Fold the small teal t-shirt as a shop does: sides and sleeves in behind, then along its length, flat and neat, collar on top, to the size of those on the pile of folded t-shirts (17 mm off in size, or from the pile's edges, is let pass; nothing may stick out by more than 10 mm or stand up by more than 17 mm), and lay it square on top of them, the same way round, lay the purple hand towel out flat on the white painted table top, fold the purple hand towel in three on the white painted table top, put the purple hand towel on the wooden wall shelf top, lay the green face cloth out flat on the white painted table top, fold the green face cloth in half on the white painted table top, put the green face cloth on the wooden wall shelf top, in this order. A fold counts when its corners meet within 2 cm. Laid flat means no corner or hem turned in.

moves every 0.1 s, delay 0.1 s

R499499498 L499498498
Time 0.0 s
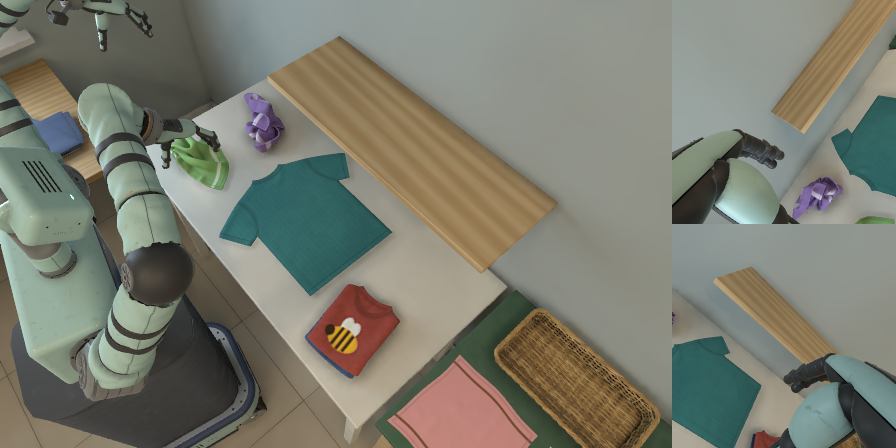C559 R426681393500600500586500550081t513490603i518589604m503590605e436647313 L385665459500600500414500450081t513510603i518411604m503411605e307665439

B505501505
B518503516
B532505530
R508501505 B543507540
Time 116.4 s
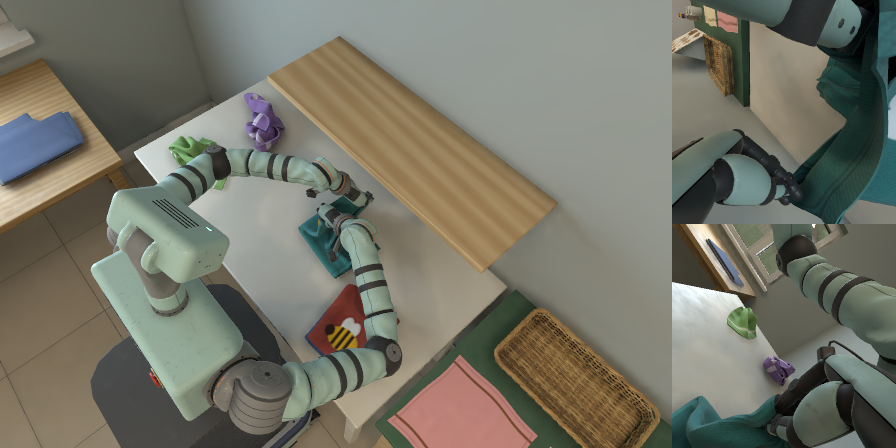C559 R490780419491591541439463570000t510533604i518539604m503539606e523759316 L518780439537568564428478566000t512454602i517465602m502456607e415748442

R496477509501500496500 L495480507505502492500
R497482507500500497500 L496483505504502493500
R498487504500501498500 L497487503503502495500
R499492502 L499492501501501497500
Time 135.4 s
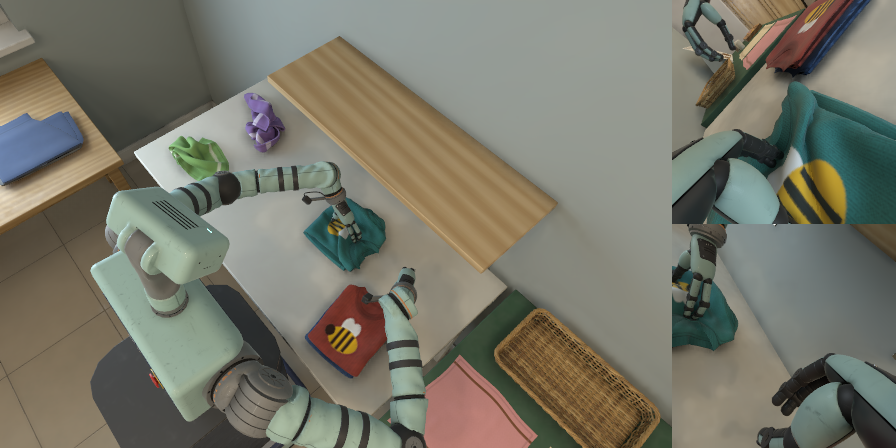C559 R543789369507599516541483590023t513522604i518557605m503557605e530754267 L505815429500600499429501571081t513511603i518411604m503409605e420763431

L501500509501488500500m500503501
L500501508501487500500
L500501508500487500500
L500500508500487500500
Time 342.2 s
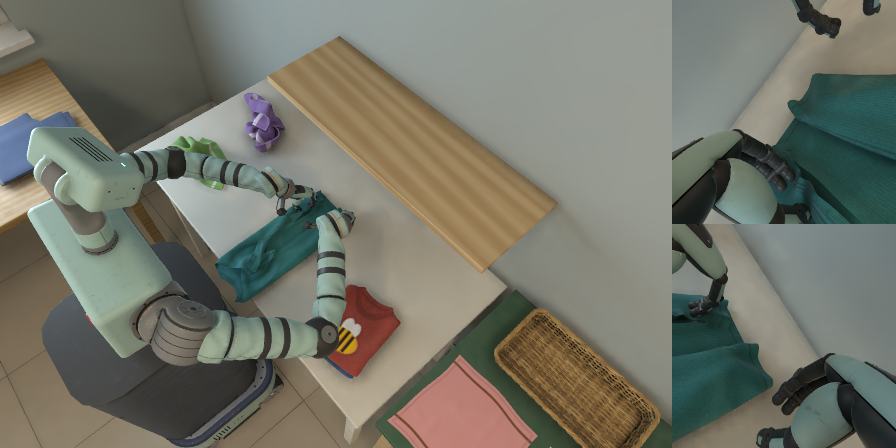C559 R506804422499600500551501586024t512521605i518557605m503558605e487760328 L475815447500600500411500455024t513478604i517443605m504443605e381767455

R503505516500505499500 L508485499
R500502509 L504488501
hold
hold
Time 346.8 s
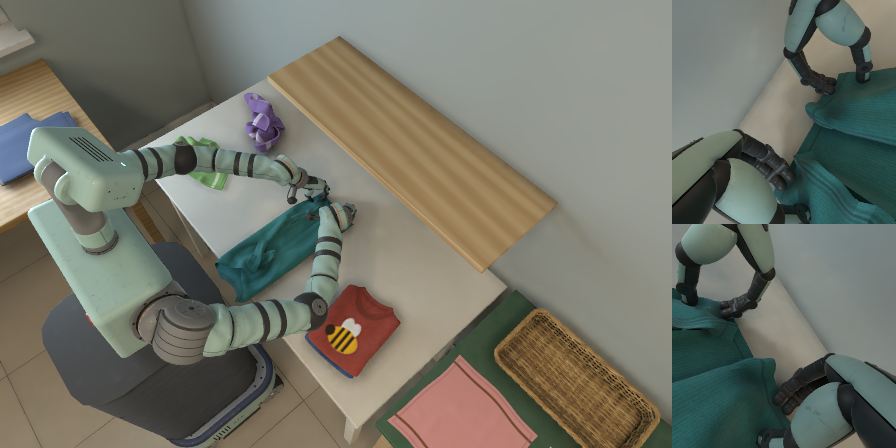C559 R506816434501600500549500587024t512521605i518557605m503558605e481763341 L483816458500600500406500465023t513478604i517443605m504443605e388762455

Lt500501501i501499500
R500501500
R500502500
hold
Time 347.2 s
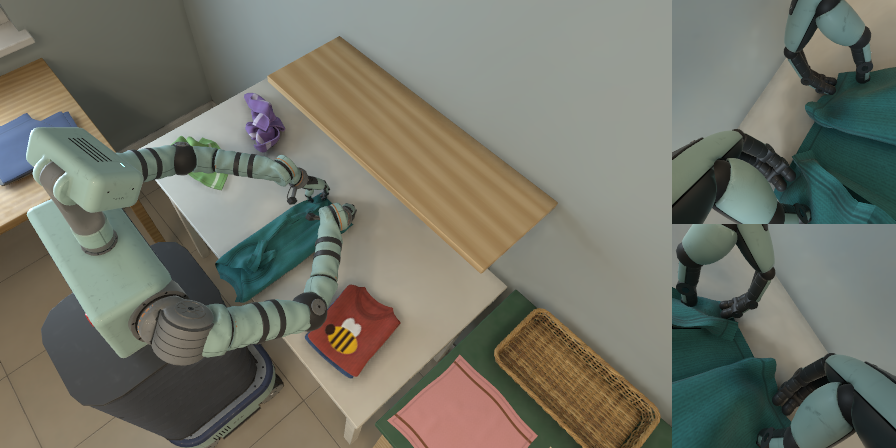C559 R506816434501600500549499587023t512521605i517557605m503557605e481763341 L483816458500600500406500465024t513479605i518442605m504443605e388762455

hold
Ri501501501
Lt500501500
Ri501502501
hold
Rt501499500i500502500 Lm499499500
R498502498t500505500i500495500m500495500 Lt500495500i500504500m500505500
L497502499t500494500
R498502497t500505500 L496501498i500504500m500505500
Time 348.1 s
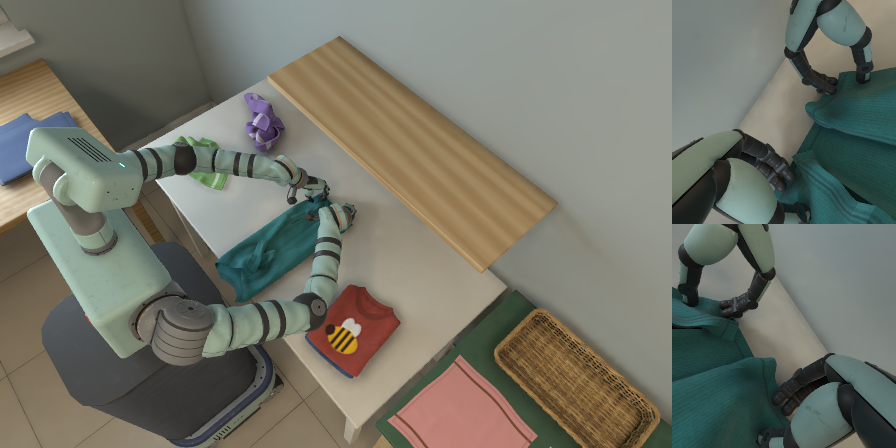C559 R506816434501600501549499587018t513524605i518554606m503554605e481763341 L483816458500600500406500465019t513476605i518444605m504446605e388762455

R498502496t500505500i500494500m500495500 L496501499t500494500i500505500m500505500
R498502496t500505500i500494500m500495500 L497502499t500494500m500505500
Rt500505500i500493500m500495500 Lt500494500i500505500m500505500
Rt500505500i500493499m500495500 Lt500494500i500506500m500505500
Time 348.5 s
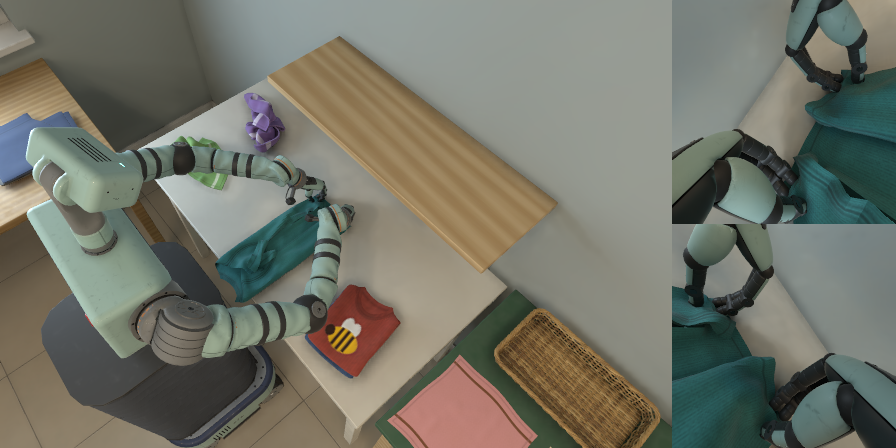C559 R505816433501600501549499587008t513529605i518549606m503549605e481764340 L482816457500600500406500465009t513471605i518447606m504451606e387762456

Rt500506500i500492499m500495500 Lt500493499i500506500m500506500
Rt500506500i500493499m500495500 Lt500492499i500500499m500506499
Rt500507500i500498500m500495500 Lt500492499i500499499m500506499
Rt500508499m500494500 Lt499495499m500507499
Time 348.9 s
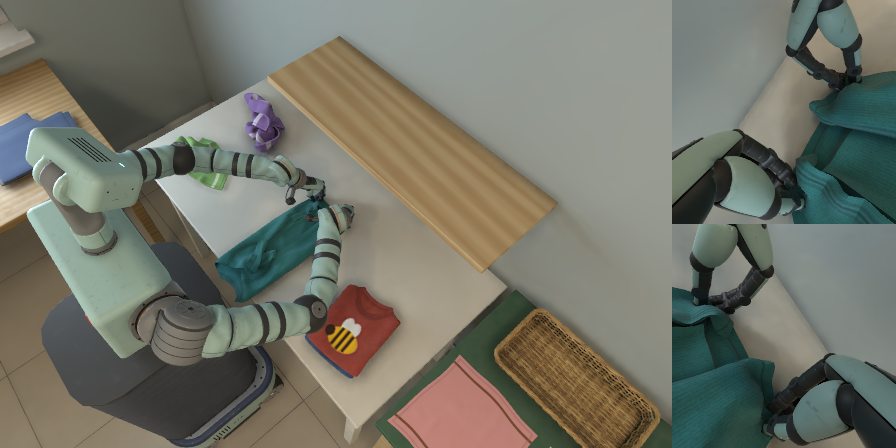C559 R505816433501600501549499587001t513531606i518545606m503545606e481764340 L482816457500600500406500465003t513467606i518450605m503455606e387762456

Rt500504498m500495499 Lt500495498i500501500m500502499
Rt501520493i498487495m501493496 L499503500t501481492i499510497m501506496
Rt503534484i497478489m501489493 Lt503468484i499518493m501510494
Rt506543476i497472484m501486492 L499502500t505461476i499523488m501514492
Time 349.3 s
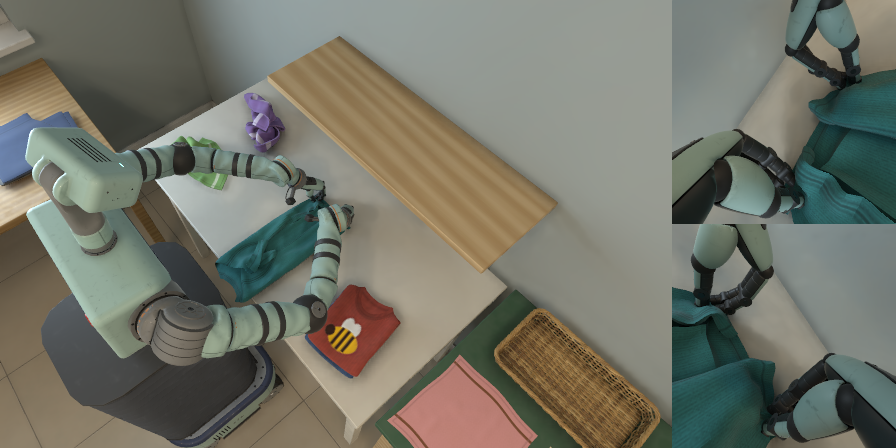C559 R505816433501600501549499587000t512532606i517543606m502544606e481764340 L482816457500600500406500465000t514465605i518452605m503456606e387762456

R500502499m502486492 Li498522489
Lt504463477
hold
hold
R498496498500501501500 L497496499500499499500i498521489
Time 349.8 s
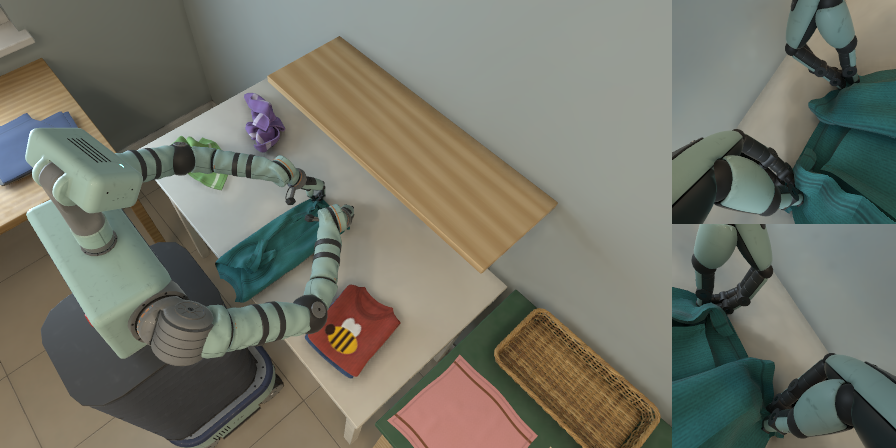C559 R505816433501600500549499587000t514533606i518543606m503542605e481764340 L482816457500600500406500465000t514464605i518452605m504457605e387762456

R496489496502501501500 L495489497500499497500
R492481494505502500500 L492481495500498495500
R489475491506503499500 L488474491500497494500
R485473488507503499500m500495496 L485472489500497492500
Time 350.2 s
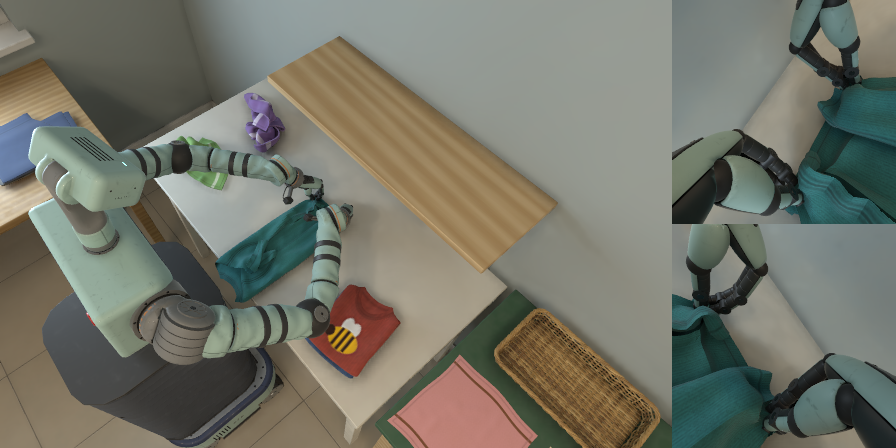C559 R503811432500600505552496585000t514534606i518544606m504535602e483765334 L480811456505600500407505463000t514464605i518452605m504458605e381764459

R483474486508503500500 L484474488499497492500
R483474485508503500500 L484475488499496492500
R483476485508503500500 L484477487499496492500
R483478485507503500500 L484478487499497493500
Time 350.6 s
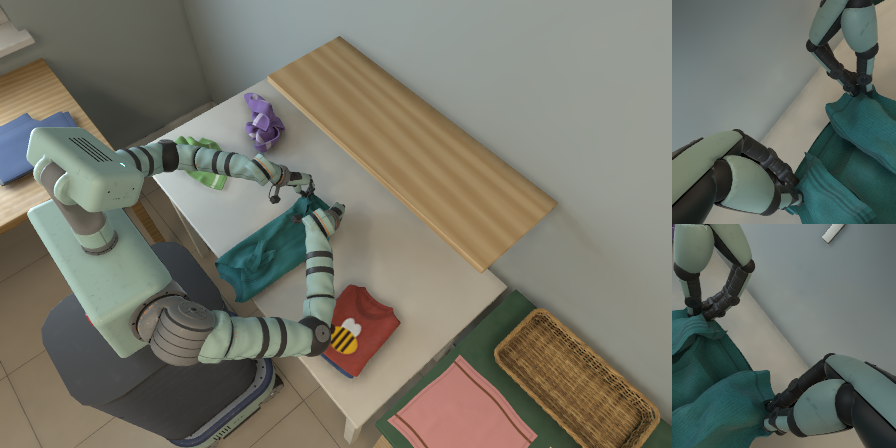C559 R496799426502599517556485582000t513535605i519544606m504533600e483767324 L474799451518598500411516458000t513464605i518452605m504458605e372767461

R483479486506503500500m500498499 L484480487499498494500
R486483489505503500500 L486485490499498495500
R490489491504502500500 L490490493499498496500
R494494495m500498499 L495494496
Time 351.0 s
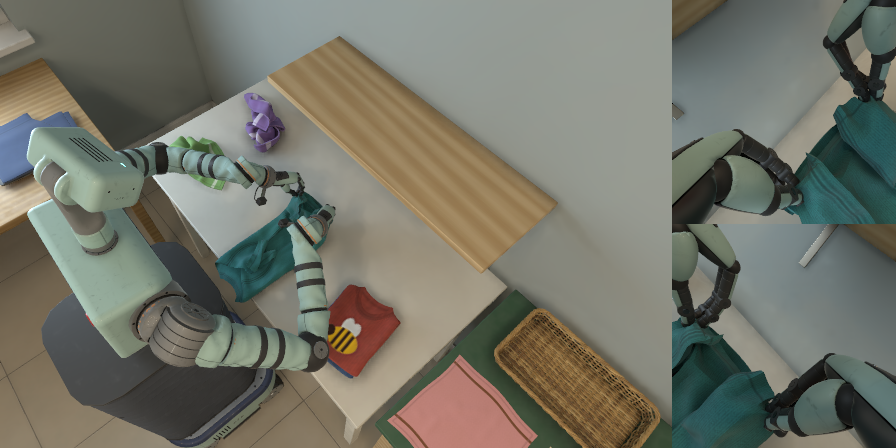C559 R490791420503597526559477577000t513536605i519544606m504533600e482770318 L468792446527596499414523454000t513464605i518452605m504458605e367770461

hold
R499499500500500500500t506537477
hold
hold
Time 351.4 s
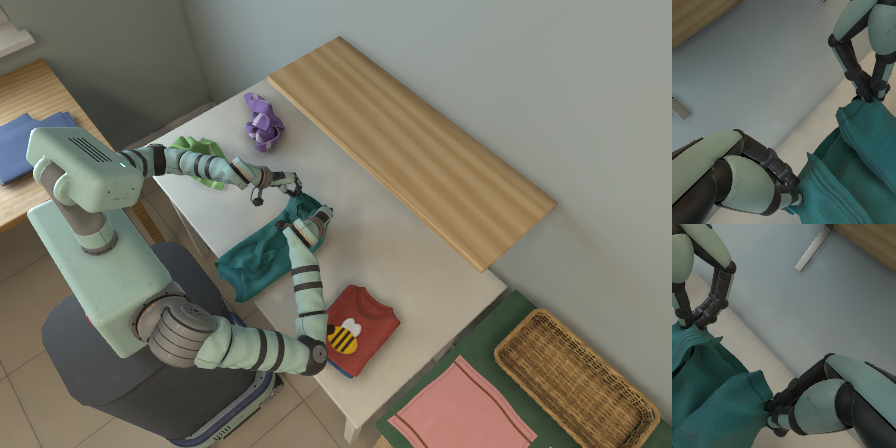C559 R489791420503596527559477577000t513538605i519545606m504533600e481770317 L467791445528596499415524454000t513464605i518452605m504458605e367770461

R499498500
hold
hold
R499499499
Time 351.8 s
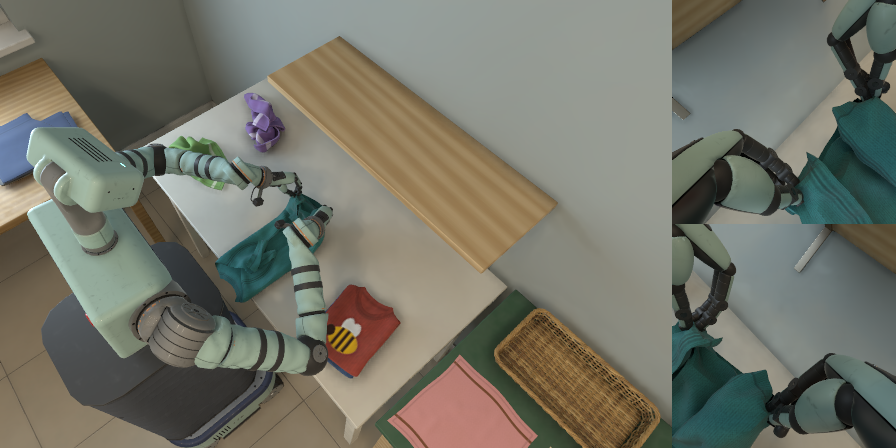C559 R489790420503596527559477577000t513540604i519544606m504533600e482770318 L467791445527596499415524454000t513464605i518452605m504458605e367770461

hold
hold
B499500500
B492500500
B480500500
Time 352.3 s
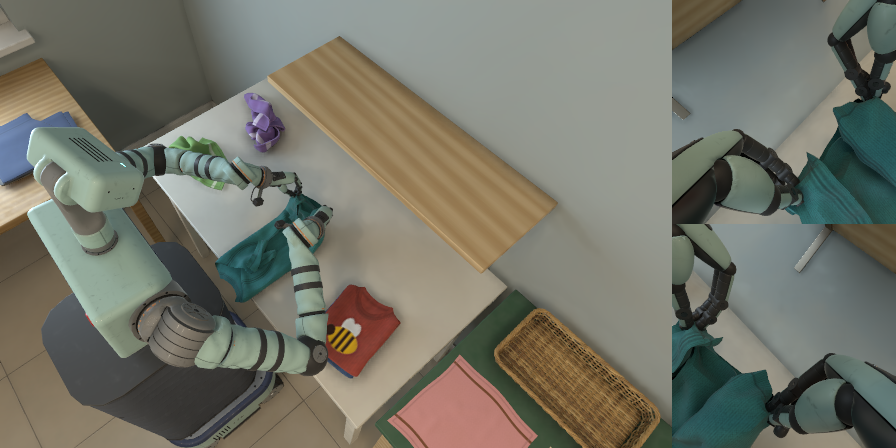C559 R489791420503596527559477577000t513540604i519544606m504533600e480770316 L467791445527596499415524454000t513464605i518452605m504458605e365770460

B466500500
hold
hold
R502501502
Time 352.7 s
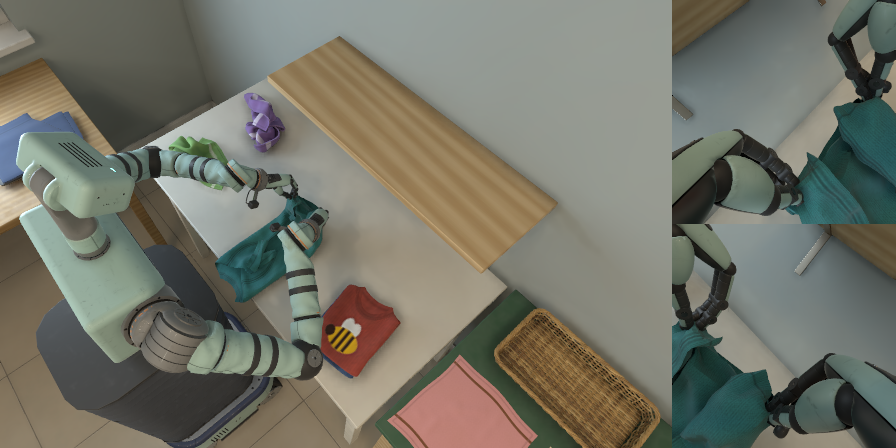C559 R487790418503596527559477577000t513540604i519544606m504532600e480770316 L465791443528596499415524454000t513464605i518452605m504458605e365770459

hold
hold
hold
hold
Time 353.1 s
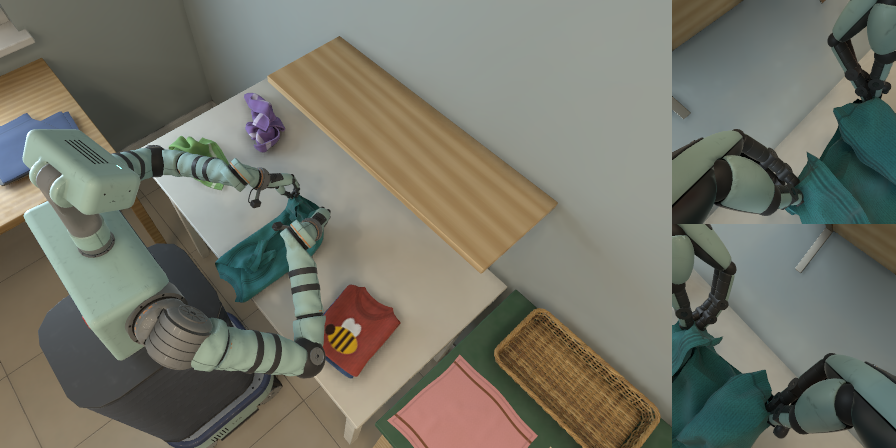C559 R487790418503596527559477577000t513540604i519544606m504532600e480770316 L465791444528596499415524454000t513464605i518452605m504458605e365770459

hold
hold
hold
hold
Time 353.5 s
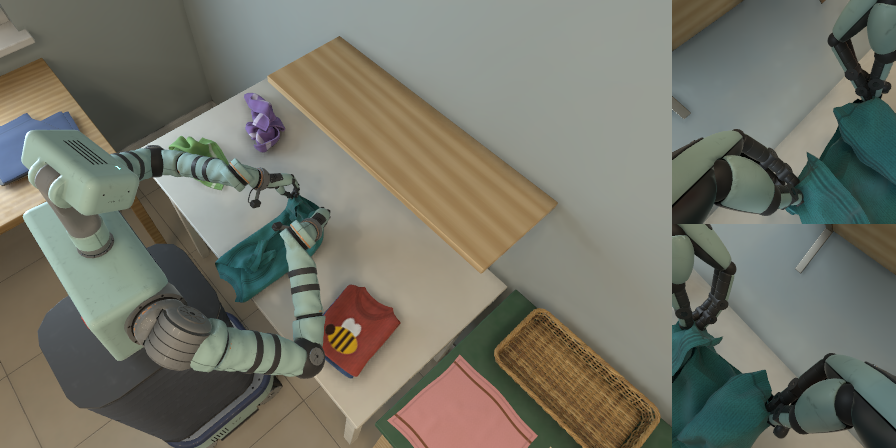C559 R487791418503596527559477577000t513540604i519544606m504532600e480770316 L466791444527596499415524454000t513464605i518452605m504458605e365770459

hold
hold
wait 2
Rt505531481i495473485 Lt504466480i499520490m500511494
Rt504527485i496476488m500501501 Lt503470484i499517492m500509495
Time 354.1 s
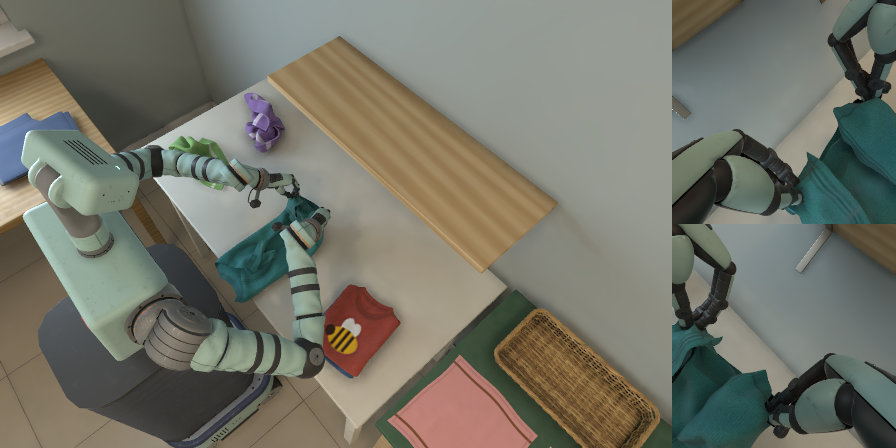C559 R487791418503596527559477577000t513540604i519544606m504532600e480770316 L466791444527596499415524454000t513464605i518452605m504458605e365770459

Rt503524488i496479490m500502502 Lt503473486i499515493m500508495
Rt503522489i496480491m500503502 Lt503475488i501513494m500507496
Rt503520490i497481491 Lt503477489i502512495
Rt502519491i496482492 Lt502478490
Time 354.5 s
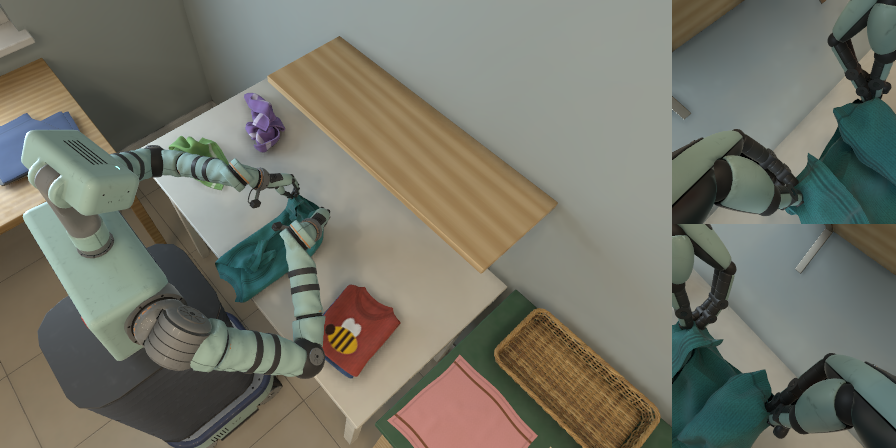C559 R487791418503596527559477577000t513540604i519544606m504532600e480770316 L466791444528596499415524454000t514464605i518452605m504457605e365770459

Rt502518492m500504502 Lt501479491i499511496m500506497
Ri497483493m500504503 Lt501480491
Rt502517493 Li499510496
Lt501481492
Rt502516493
B499500500
B492500500
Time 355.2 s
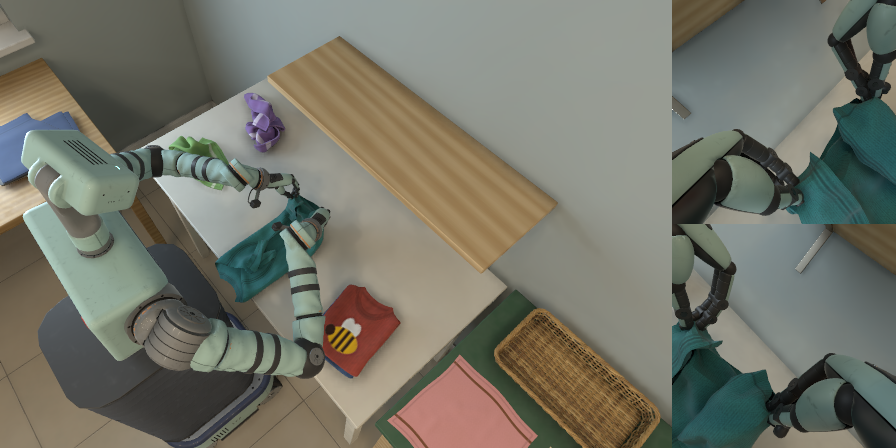C559 R487791418503596527559477577000t513540604i519545606m504533600e480770316 L465791444527596499415524454000t514464605i518451605m503457605e365770459

Ri497483493 Lt501482492 B479500500
B466500500
B454500500
B446500500
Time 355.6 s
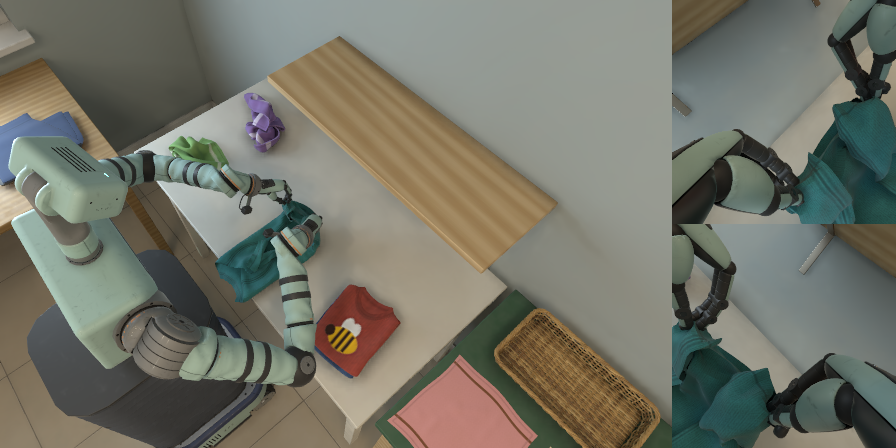C559 R477791409503596527559477577000t512540604i518545606m504533600e469770306 L455791435527596499415524454000t514464605i518452605m503457605e354770450

B442500500
B443500500
B449500499
B457500499
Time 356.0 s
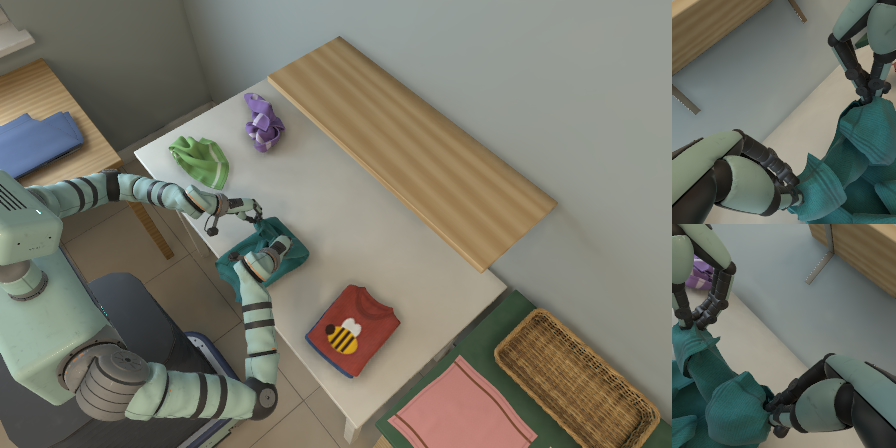C559 R457790393503596527559476577000t512540604i518545606m504532600e450770291 L436791418528596499415524454000t514464605i518452605m503457605e336770434

B469500500
B483500500
hold
hold
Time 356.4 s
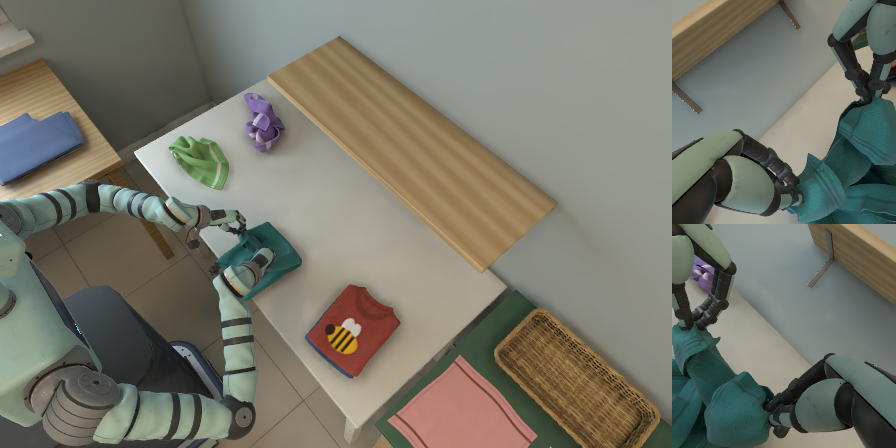C559 R451790387503596527559476577000t512540604i518545606m504533600e443770285 L429791412528596499415524454000t514464605i518452605m503457605e329770429

hold
hold
hold
hold
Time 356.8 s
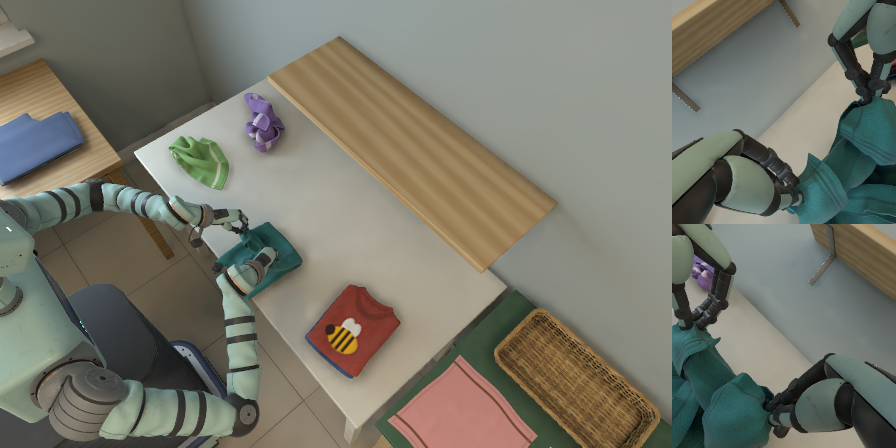C559 R452791388503596527560477577000t512540604i518545606m504533600e444770285 L430791413528596499415524454000t514464605i518452605m503457605e329770429

hold
hold
hold
hold
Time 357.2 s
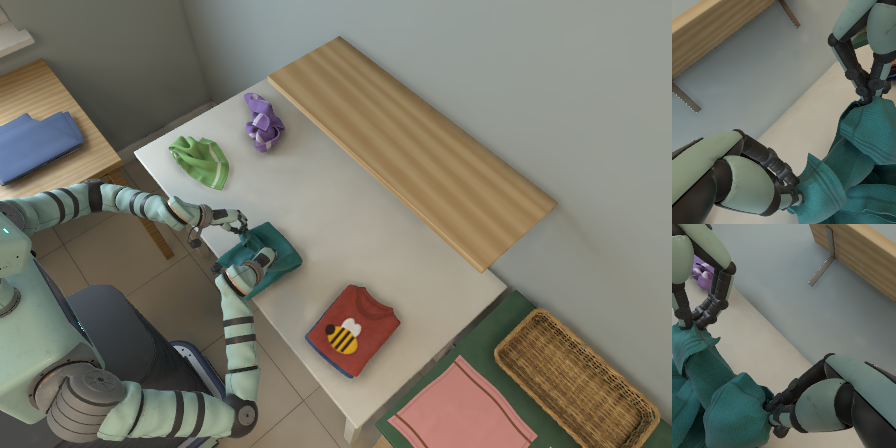C559 R452791388503596527559477577000t512540604i518545606m504533600e444770285 L430791413527596499415524454000t514464605i518452605m503457605e329770429

hold
hold
hold
hold
R496502496503501498500 L497502498501499497500
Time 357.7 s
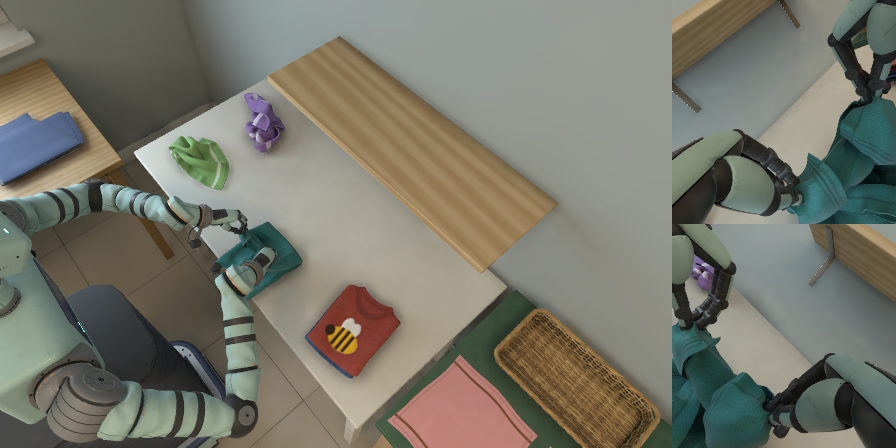C559 R452791388503596527559477577000t512540604i518545606m504533600e444770285 L430791413528596499415524454000t514464605i518452605m503457605e329770429

R492506493507502496500 L493506495503498493500
R487512490511503494500 L490511492504497488500
R485516487514503492500 L488515491505497485500
R485519486515503491500 L487518491506497484500
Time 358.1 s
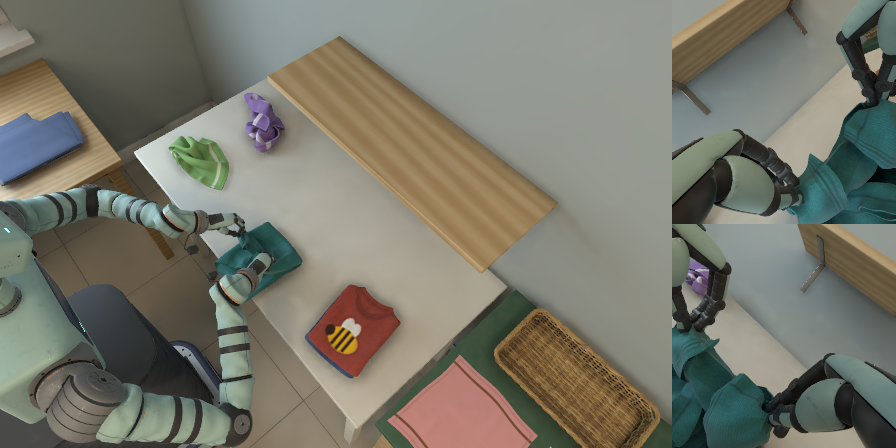C559 R448795385511592538560464571000t512540604i518545606m504532600e435778276 L427795411540592504420537452000t514464605i518452605m503457605e321778424

R486520488514503491500 L488519491507497485500
R488517491512503492500 L490517492506498487500
R491513493509502494500 L493513494504499491500
R495508496 L496507496502499495500
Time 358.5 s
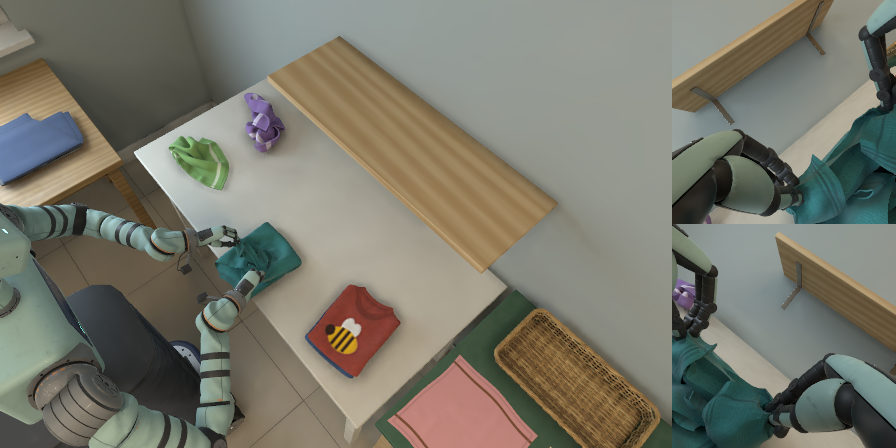C559 R443802380523581554557444560000t512540604i518545606m504532600e422787268 L423803408557581514431556454000t514464605i518451605m503457605e311785416

R498502499501500499500 L498502498
hold
hold
hold
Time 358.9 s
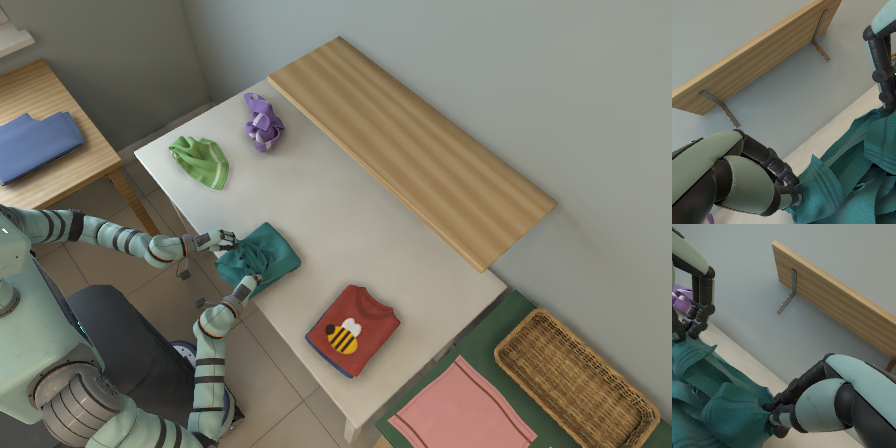C559 R443804380524579556556442559000t512540604i518545606m504532600e420788268 L423804407559579515433558454000t514464605i518451605m503457605e311786414

hold
R498501498503500498500 L498501499502500497500
R497504497506500495500 L496504497504500494500
R495508495508501493500e480508493 L494507496505500492500i499509496e491506491
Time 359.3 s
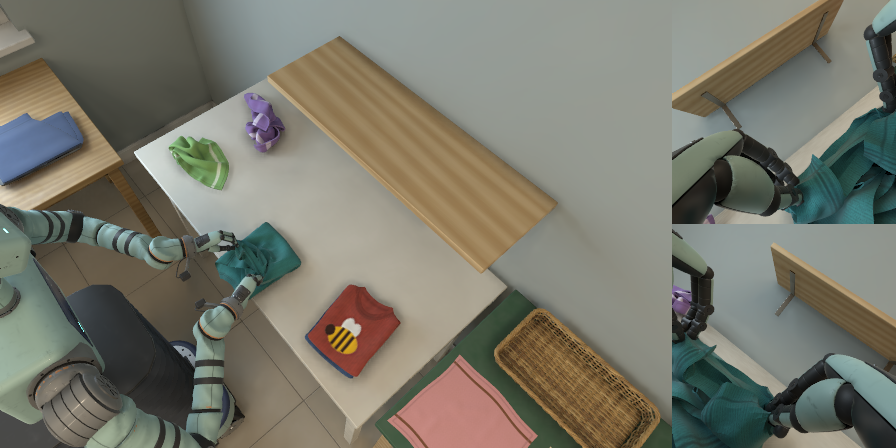C559 R442805380527576559554437556000t512540604i518545606m504532600e417789266 L422805407562576517436563456000t514464605i518451605m503457605e309787413

R494510494510501492500e472511493 L493510496506500489500e489507488
R494512495511500491500 L493512496507500488500e489509484
R493513495510500491500 L493513495507499488500e492508483
R494511496508501492500 L494510496506499490500e495506487
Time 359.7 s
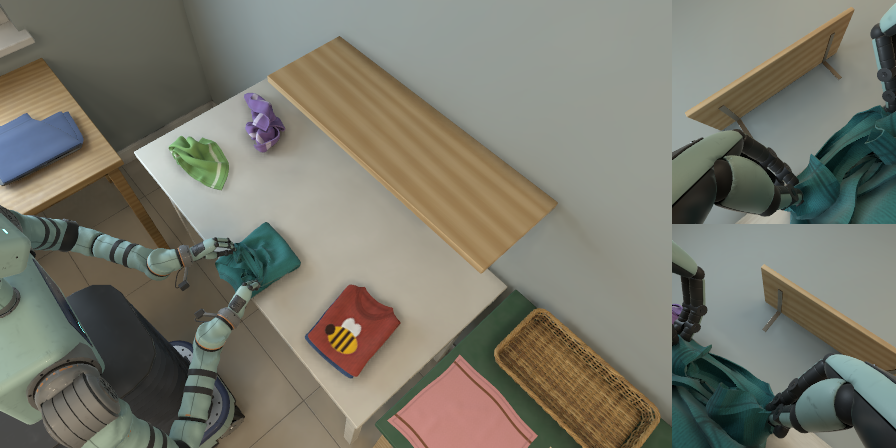C559 R440810378536562569546423545000t512540604i518545606m504532600e403794264 L420810405574563524448576462000t513464605i517451605m503457605e305791406

R496508497506500494500e481505503 L496507497505500493500e497504492
R497504499 L498503498
R499500500501500499500
hold
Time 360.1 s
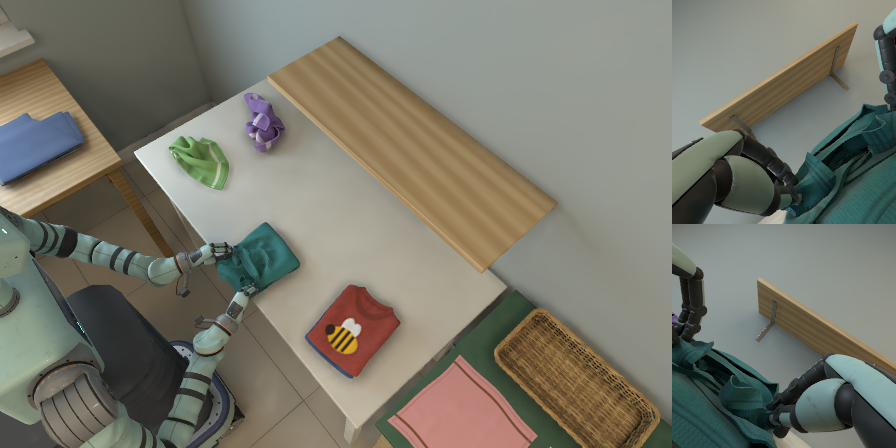C559 R439812377539557572542419541000t512540604i518545606m504532600e398795265 L419812405578557527452581466000t513464605i517451605m503457605e304792404

hold
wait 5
R500497500t502512495i498486494m500507503 L500497500t501486494i500508497m500503498
R501495501t501498499i499498498m499513504 L501496501t500499498i500499499m500494500
R501495501t501485501i500511500m499523506 L501496501t499515500i500490501m500487500
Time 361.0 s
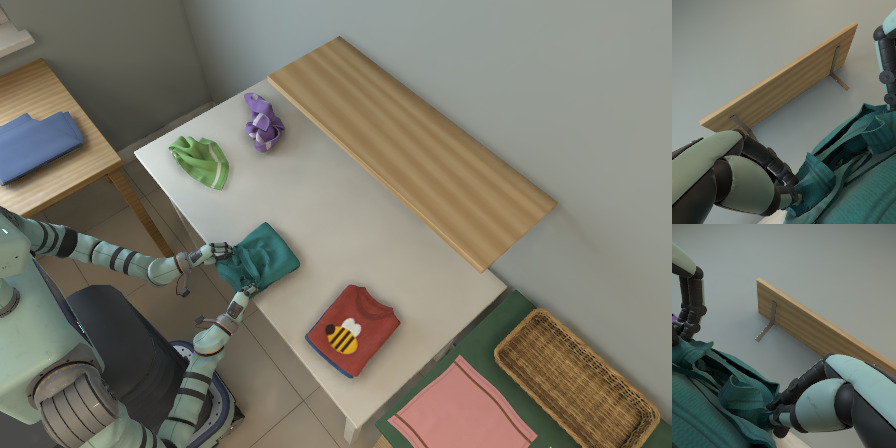C559 R439812377540557572542419541000t512541604i518546606m504533600e398795265 L419812405578557527452581466000t513464605i517451605m503457605e304791404

R501496501t500474501i500516499m499526506 L501495501t499520500i500487501m500483500
R501495501t500472501i500515498 L502495501t499520500i500488501m500485500
R501495501t500484500i500509499m500512501 L502495501t500511500i500494500
R501495501t500495499i500503499 L501495501t500504500
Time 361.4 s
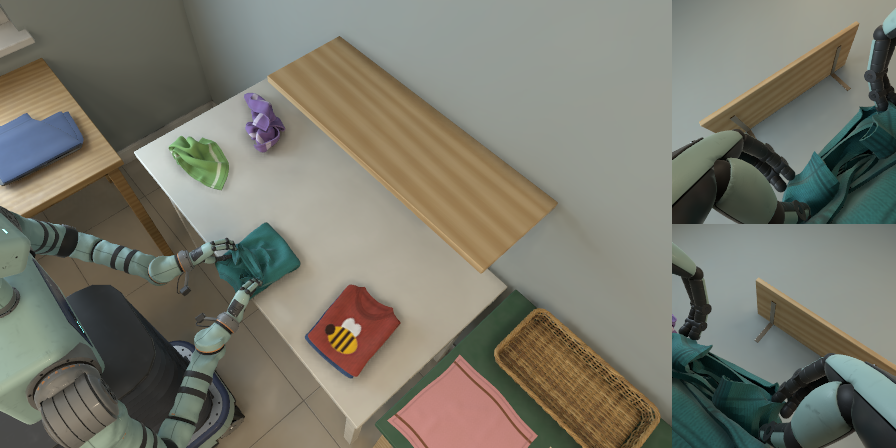C559 R440810378540557572542419541030t513518605i518562606m503558605e398795265 L420810406578557527452581466031t513482604i517438606m503439605e305791405

R501496501 L501496501m500499500
R500497500i500499500 L500497500
hold
hold
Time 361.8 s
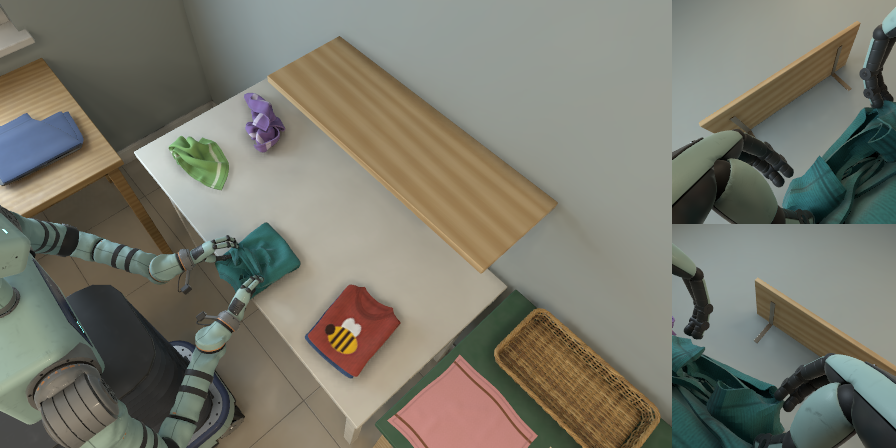C559 R441809379540557572542419541034t513516604i518563605m503562606e398795266 L421809406578557527452581466035t513484605i517437605m503437605e305791405

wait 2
R497492498498500503500t500497501i500503500m500503500 L497493498498500502500t500503500i500497500m500497500
R496485496495500505500t500492501i500509500m500509500 L495486496495500506500t500508500i500492500m500492500
R497481496492500508500t500488500i500513500m500513499 L496482497493500509500t500513500i500488500m500488500
R498480498489500511500m500510500 L498481498492501512500
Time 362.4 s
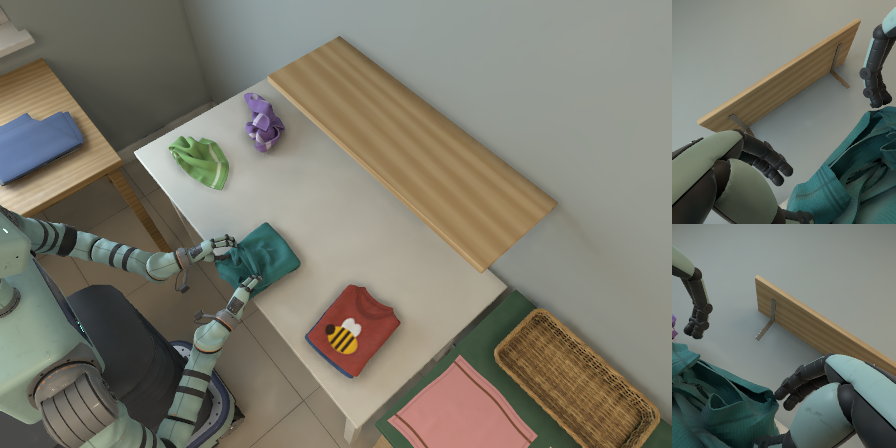C559 R440806377537562569546423545044t513511605i518568605m503568606e402794264 L419806405574563524448576461044t512488605i517432605m503432605e303791406

R498483501487499512500 L500482499491501514500
R499485502486498513500m500502500 L502483500490502516500e515489519
R500487503486498513500 L503486500490502516500e519488520
R501489503486498513500 L503489500491502516500e521489517
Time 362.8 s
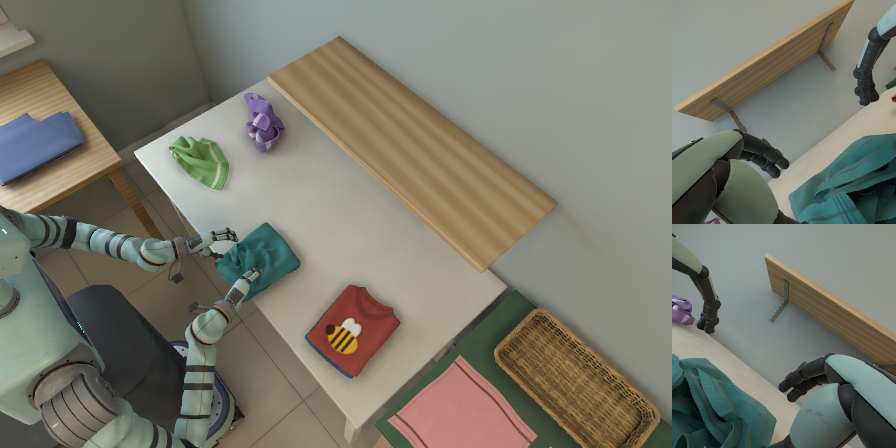C559 R439799378523580555558443559060t513504604i518576605m503575605e417789267 L419799405559580513432557453060t512497605i517425605m503425605e309786414

R504491505486498512500 L505491503491502516500
R507493507487498511500 L507493505492502515500
R506495507490498509500 L507495505493501512500
R505496505493499506500 L505496503495501508500
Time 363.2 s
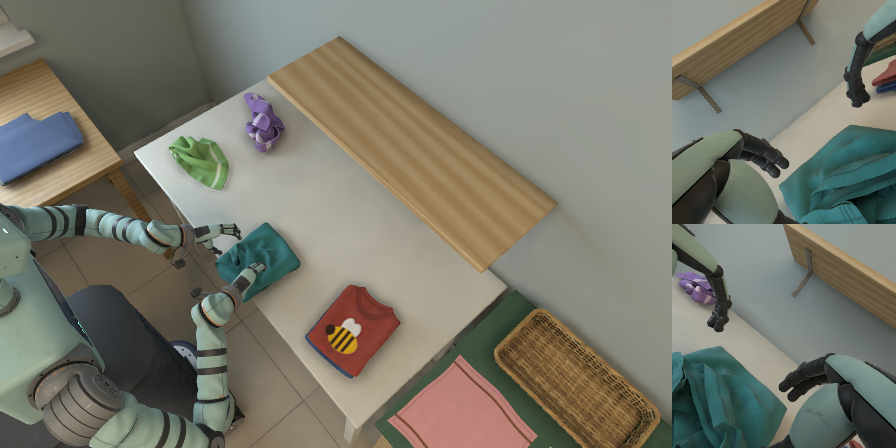C559 R441797380507592539563466570060t513503604i518576605m503576605e427785276 L422797406539592500421534450060t512497605i517425605m503425605e318782419

R502497502496499503500 L502497501497501504500
hold
hold
hold
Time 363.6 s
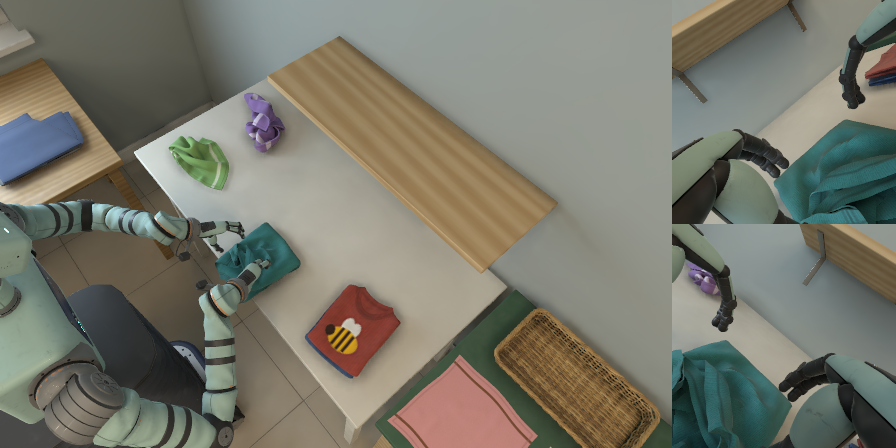C559 R442797381503594534564472572060t513503604i518576605m503576605e429784277 L423797407534594496418528449060t512497605i517425605m503425605e320781420

L500503503501498503500t500498500i500501500m500501500
L501509506501496507500t500495500i500503500m500502500
L502514507501493511500t500498500i500501500m500501500
L502519507501492513500
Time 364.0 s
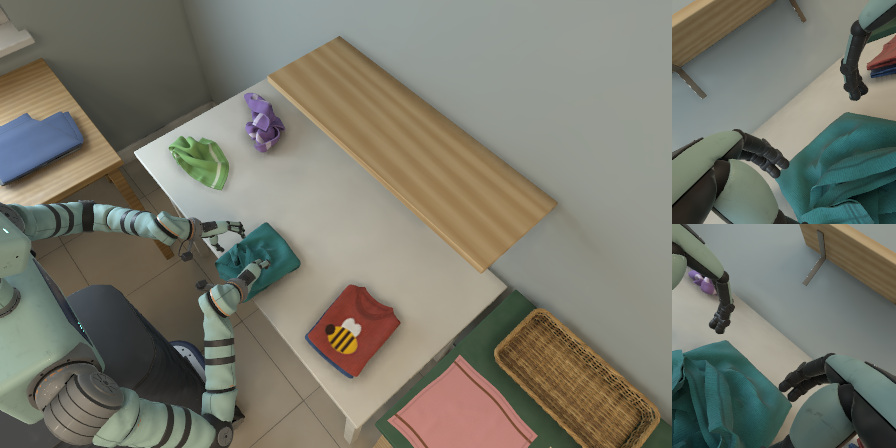C559 R442797381503594534564472572060t513503604i518576605m503576605e429784277 L423800409527596498419522446056t513495605i517426605m503426605e324782418

L501522504501492512500e516501491
L500521502501493510500
L500517501501495507500
L499513500501497505500
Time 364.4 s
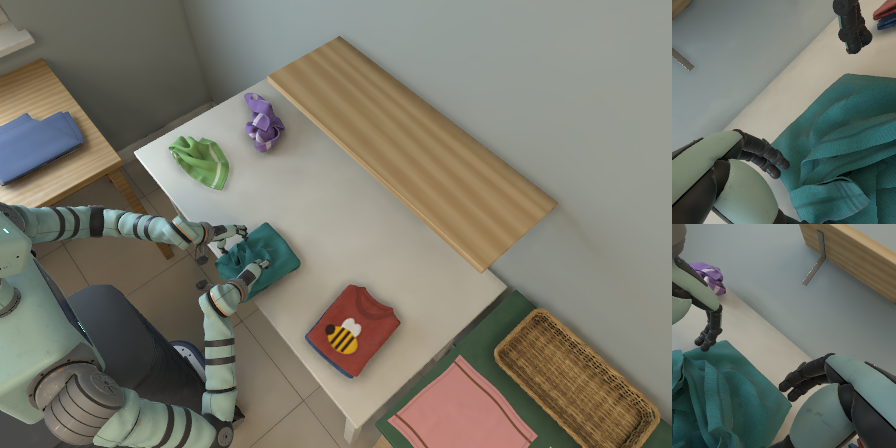C559 R442797381503594534564472572060t513503604i518576605m503576605e428784277 L423810411511599501423509437057t513495605i517426605m503426605e329783414

L499506500
hold
hold
hold
L498499498t500498500i500502500m500503500
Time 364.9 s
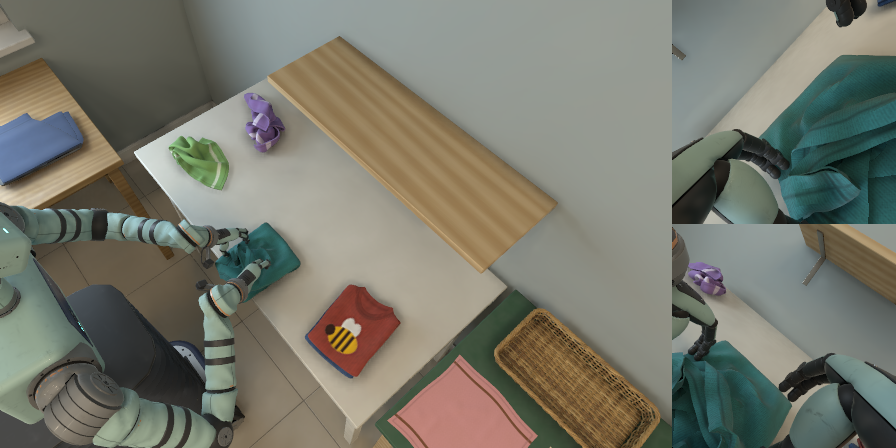C559 R442797381503594534564472572060t513503604i518576605m503576605e428784277 L423813411507600502424507436057t513495605i517426605m503426605e330783413

L498500497500499499500t500496500i500505500m500505500
L497500497
L497499498t500496500i500505500m500505500
L497498498t500496500i500505500m500505500
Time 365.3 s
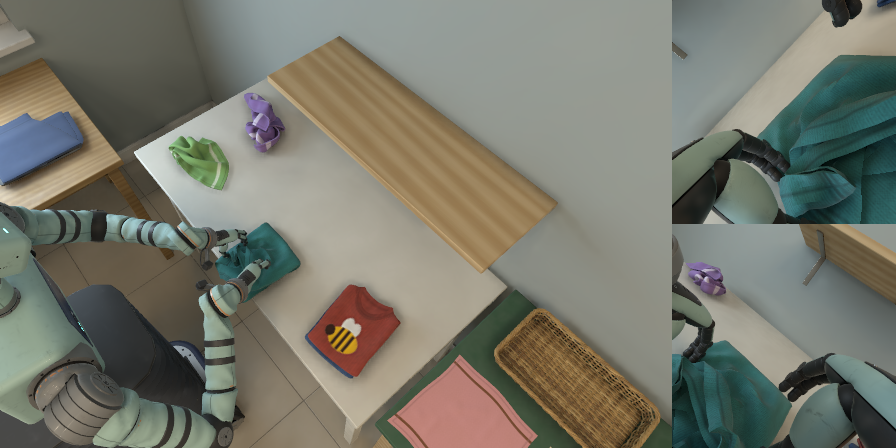C559 R442797381503594534564472572060t513503604i518576605m503576605e428784277 L422813410508600502424508435048t513491605i517431605m503431605e329784412

L497498497t500496500i500505500m500505500
L496498497t500496500i500505500m500505500
L496497498t500496500i500505500m500505500
L496497498t500496500i500505500m500505500
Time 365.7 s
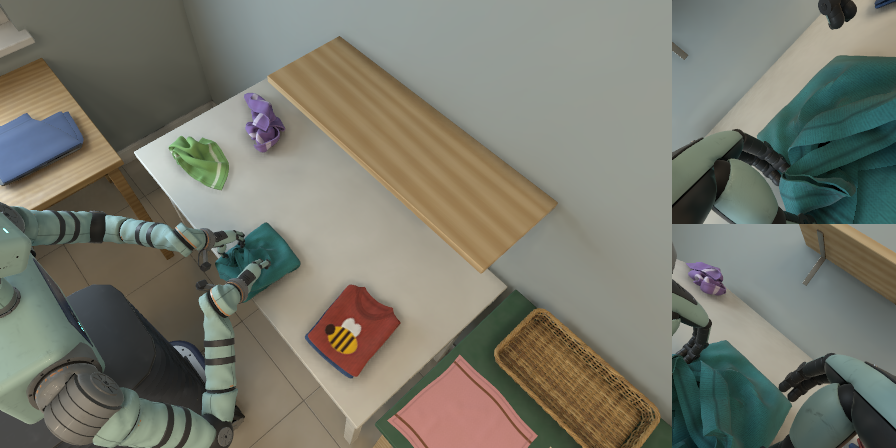C559 R442797381503594534564472572060t513503604i518576605m503576605e428784277 L421813409508600502424508435037t513487605i517437605m503437605e328784412

L496496497t500496500i500505500m500505500
L496495496t500496500i500505500m500505500
L496494496t500496500i500505500m500505500
L496494497t500495500i500505500m500505500
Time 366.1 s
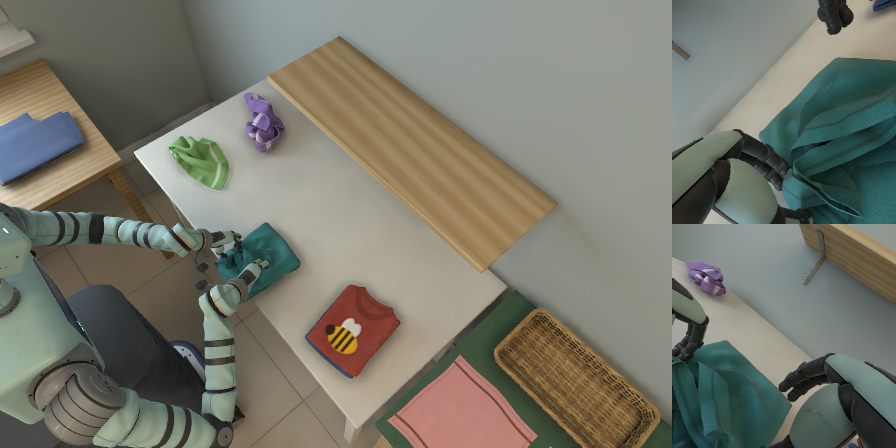C559 R442797381503594534564472572060t513503604i518576605m503576605e428784277 L420811407508600502424508435027t513482605i517443605m503443605e327785411

L496494498t500495500i500506500m500505500
L497495498t500495500i500506500m500505500
L498496498t500495500i500506500m500505500
L498496499t500495500i500506500m500505500
